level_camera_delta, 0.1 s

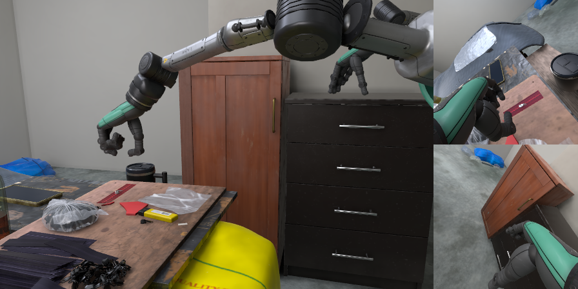R 380 59 1038, 0 100 0, -49 0 87, 96, tips 15 -12 123, 21 106 124, 4 106 125, -13 107 122, -28 104 102. L -216 189 779, 0 100 1, 97 0 -24, 14, tips 17 -26 106, 17 -68 108, 6 -43 74, -10 -41 65, -21 -39 60. Camera 278, 0 20 98, 100 1 0

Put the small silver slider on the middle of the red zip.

R500500500500500500500 L510487497500500500501t500500500i500500500m500500500r500500500l500500500
